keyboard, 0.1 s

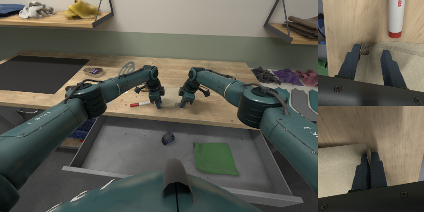R 128 516 509, -20 98 6, -8 4 -100, 3. L 2 513 512, 21 98 2, 11 -5 99, 34. Base. Head 6 46. Camera 1186, 0 72 70, 100 0 0

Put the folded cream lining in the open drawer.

R> x3
